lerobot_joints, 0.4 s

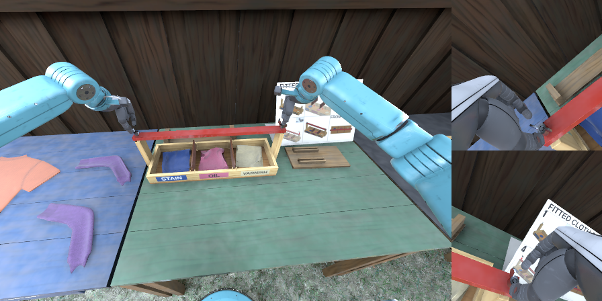R joints 76 39 -55 86 44 -83 55, 636 -270 1028, 3 8 -100, 95 -30 0, 15, tips 15 26 124, 15 68 125, 6 44 74. L joints 90 45 -77 82 61 -68 42, 640 282 1028, 0 -1 -100, -100 -4 0, 15, tips 15 -25 124, 15 -68 125, 7 -43 74. Torso joints 315. Base. Head -5 45. Camera 146 -8 1373, 70 -6 -71, -9 -100 0
{"right_j1.pos": 75.7, "right_j2.pos": 39.2, "right_j3.pos": -55.2, "right_j4.pos": 85.6, "right_j5.pos": 43.6, "right_j6.pos": -83.3, "right_j7.pos": 54.6, "right_grip.pos": 15, "right_thumb_x.pos": 15.0, "right_thumb_y.pos": 25.9, "right_thumb_z.pos": 124.0, "right_index_x.pos": 15.5, "right_index_y.pos": 67.8, "right_index_z.pos": 125.4, "right_middle_x.pos": 6.4, "right_middle_y.pos": 43.6, "right_middle_z.pos": 74.2, "left_j1.pos": 89.6, "left_j2.pos": 45.4, "left_j3.pos": -77.1, "left_j4.pos": 82.2, "left_j5.pos": 60.8, "left_j6.pos": -67.5, "left_j7.pos": 41.5, "left_grip.pos": 16, "left_thumb_x.pos": 15.3, "left_thumb_y.pos": -25.3, "left_thumb_z.pos": 124.4, "left_index_x.pos": 15.4, "left_index_y.pos": -67.9, "left_index_z.pos": 125.4, "left_middle_x.pos": 6.5, "left_middle_y.pos": -43.1, "left_middle_z.pos": 74.3, "t1.pos": 315.5, "forward.pos": 0.0, "left.pos": 0.0, "turn_left.pos": 0.0, "pan.pos": -5.1, "tilt.pos": 45.2}

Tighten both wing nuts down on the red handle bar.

{"right_j1.pos": 77.3, "right_j2.pos": 42.3, "right_j3.pos": -56.3, "right_j4.pos": 80.9, "right_j5.pos": 63.7, "right_j6.pos": -69.4, "right_j7.pos": -5.4, "right_grip.pos": 10, "right_thumb_x.pos": 15.0, "right_thumb_y.pos": 28.1, "right_thumb_z.pos": 124.0, "right_index_x.pos": 14.5, "right_index_y.pos": 65.6, "right_index_z.pos": 125.4, "right_middle_x.pos": 5.4, "right_middle_y.pos": 43.6, "right_middle_z.pos": 74.2, "left_j1.pos": 86.0, "left_j2.pos": 41.1, "left_j3.pos": -74.1, "left_j4.pos": 87.2, "left_j5.pos": 43.4, "left_j6.pos": -87.1, "left_j7.pos": 97.2, "left_grip.pos": 11, "left_thumb_x.pos": 15.4, "left_thumb_y.pos": -27.4, "left_thumb_z.pos": 124.4, "left_index_x.pos": 15.4, "left_index_y.pos": -65.9, "left_index_z.pos": 125.4, "left_middle_x.pos": 6.5, "left_middle_y.pos": -44.1, "left_middle_z.pos": 74.3, "t1.pos": 315.5, "forward.pos": 0.0, "left.pos": 0.1, "turn_left.pos": 0.0, "pan.pos": -5.1, "tilt.pos": 45.2}
